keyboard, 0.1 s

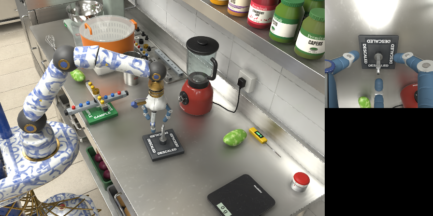R -10 941 1005, -1 100 0, 17 0 99, 70, tips 0 -50 147, 34 20 146, -34 20 146. Base. Camera 1107, 1 65 76, 100 -2 0

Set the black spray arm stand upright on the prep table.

> z14 thumb 0 -3 0 index 8 4 0 middle -7 4 0
